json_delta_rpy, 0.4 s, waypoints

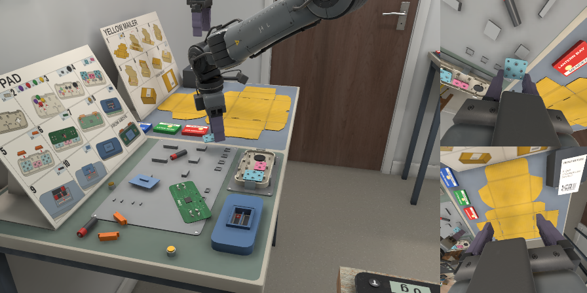R 370 -268 257, 0 0 -100, 0 -100 0, 94. L 230 77 51, -13 -6 -99, 42 -91 0, 42. Base. Camera 10 964 470, 21 -87 -45, -97 -24 0

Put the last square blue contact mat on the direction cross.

{"right": {"position": {"x": 0.1, "y": -0.2, "z": 0.0}, "rotation": {"roll": -0.1, "pitch": 0.0, "yaw": 0.0}}, "left": {"position": {"x": -80.4, "y": 18.3, "z": -0.2}, "rotation": {"roll": 2.2, "pitch": -4.7, "yaw": 43.2}, "grip": 0.42}}
